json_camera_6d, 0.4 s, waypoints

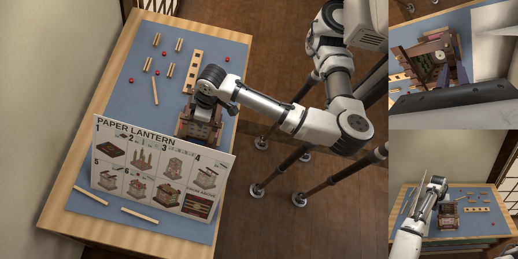R 23 -32 984, -10 43 90, -22 87 -45, 17. Base. Camera 1852, 10 -43 -90
{"arm": {"position": [0.023, -0.032, 0.984], "rotation": [0.970, 0.244, -0.012, -0.223, 0.867, -0.445], "gripper": 0.017}, "base": [0.000, 0.000, 0.000]}

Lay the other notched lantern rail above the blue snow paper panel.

{"arm": {"position": [0.023, -0.032, 0.984], "rotation": [0.970, 0.243, -0.013, -0.223, 0.867, -0.445], "gripper": 0.030}, "base": [0.000, 0.000, 0.000]}
